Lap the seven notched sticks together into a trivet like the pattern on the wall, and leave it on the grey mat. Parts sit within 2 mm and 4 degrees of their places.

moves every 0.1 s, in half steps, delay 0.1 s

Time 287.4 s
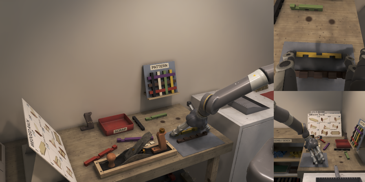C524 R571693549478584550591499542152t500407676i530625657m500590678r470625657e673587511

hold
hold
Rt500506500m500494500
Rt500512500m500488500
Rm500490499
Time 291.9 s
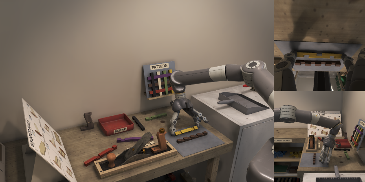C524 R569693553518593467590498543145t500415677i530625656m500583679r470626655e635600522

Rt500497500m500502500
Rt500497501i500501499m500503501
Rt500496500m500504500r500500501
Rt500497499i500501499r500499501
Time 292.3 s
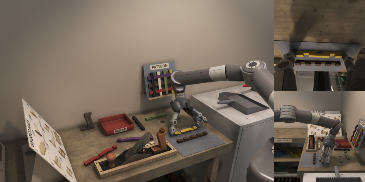C524 R569693553517593467590498543152t500410677i530624658m500587679r470626655e635600522

Rm500502499
Rr500499501
hold
Rm500501500
Rm500501500
hold
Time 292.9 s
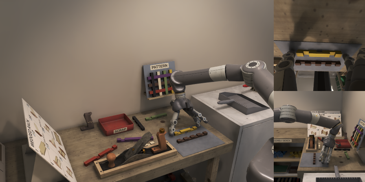C524 R569693553517593467590498543152t500408676i530623658m500591678r470625656e635600522

Ri500502498
hold
R501498498507500503500
R502494496516500508500
R504492495527500513500
R505496494536500517500
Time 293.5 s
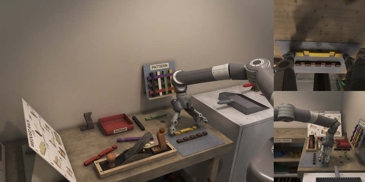C524 R569692552514596476590498543152t500408676i530623659m500591678r470625656e639597521

R505496494544500520500e588468481
R505498494546500524500e590474477
R503500493546500524500e580474475
R503500493546498524500e563470474
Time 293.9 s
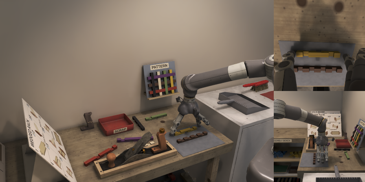C524 R570692552499600509591497542152t500408676i530623659m500591678r470625656e657590517

R503502493545498523500e543460474
R503504493539500520500
R503508493532500517500
R503508497526500514500
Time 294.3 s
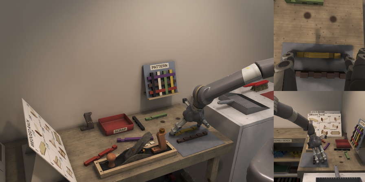C524 R570692551484591539591498542152t500408676i530623659m500591678r470625656e667583512

R503506499521500512500
R503506499516500508500
R500504500511500505500
R500502500
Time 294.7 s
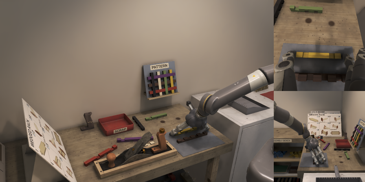C524 R571694550477583552591499542152t500408676i530623659m500591678r470625656e672587512

hold
R500500500
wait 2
Rt500505500i500502498m500494500
Rt500512500m500488500
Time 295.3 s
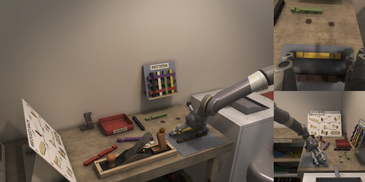C524 R571694551477582553591499542152t500408676i530623659m500590678r470625656e673588512

Rm500489500
Rt500507500m500497500
Rt500507503i500500499m500484505r500496504
Rt500516506i500497502m500466507r500493506
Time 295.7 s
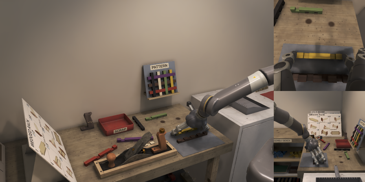C524 R571694551477582553591499542146t500416676i530622660m500585677r470625657e673588512

Rt500523507i500494505m500456506r500493506
Rt500525506i500494504m500460505r500492506
Rt500529505i500495503m500460503r500492506
Ri500496502r500492506
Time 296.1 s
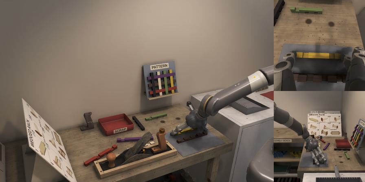C524 R571693551477582553591499542143t500414677i530611668m500580679r470617664e673588512

Rr500492505
Rt500527504i500505497m500458503r500509492
Ri500505497r500512490
Ri500505497r500512490
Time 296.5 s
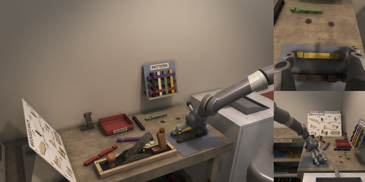C524 R571693551477582553591498542143t500415677i530606672m500582679r470618662e672588512

Rt500527505i500505496
Ri500505496
Rr500500501
hold
